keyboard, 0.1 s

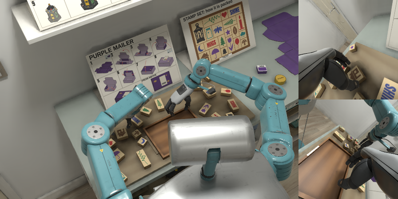R 77 1074 856, 0 100 0, -92 0 -39, 50, tips 15 14 124, 21 79 126, 4 80 125. L -179 1109 794, -1 100 1, 95 0 32, 57, tips 16 -12 124, 21 -83 125, 4 -84 125. Base. Camera 1182, -4 76 65, 100 5 0

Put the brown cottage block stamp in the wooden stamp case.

R> d3 f1 w1 x1
